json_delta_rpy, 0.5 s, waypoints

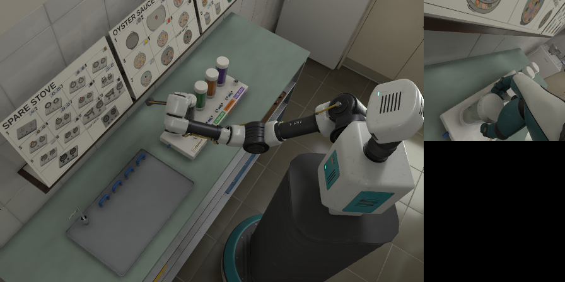R 555 -375 191, -1 1 -100, -6 -100 -1, 64, tips 15 7 124, 24 86 126, 6 86 126, -10 40 66, -21 39 59. Base. Camera 491 520 1485, -5 -51 -86, -100 -2 8

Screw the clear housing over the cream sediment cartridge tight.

{"arm": {"position": {"x": -0.3, "y": -1.0, "z": -0.3}, "rotation": {"roll": 0.0, "pitch": -0.1, "yaw": 61.9}, "thumb": {"thumb_x": 0.1, "thumb_y": 0.0, "thumb_z": 0.0}, "index": {"index_x": 0.0, "index_y": -1.0, "index_z": 0.0}, "middle": {"middle_x": 0.0, "middle_y": -0.2, "middle_z": 0.0}, "ring": {"ring_x": -0.1, "ring_y": 0.0, "ring_z": 0.0}, "little": {"little_x": 0.3, "little_y": 0.5, "little_z": -0.7}}, "base": {"forward": 0.0, "left": 0.2, "turn_left": 0.0}}
